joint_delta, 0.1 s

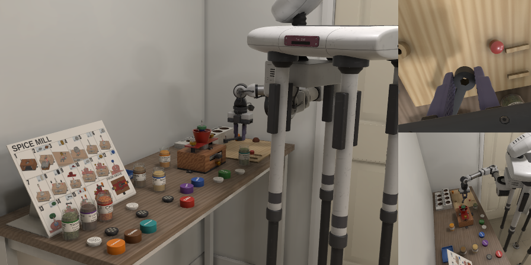R joints 83 93 -92 125 -88 87 -71, 610 -141 86, 0 0 -100, -93 -38 0, 27. Torso joints 688. Base. Camera -942 1361 620, 76 -61 -23, -63 -78 0

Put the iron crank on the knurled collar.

R462520535526537517791473 T501
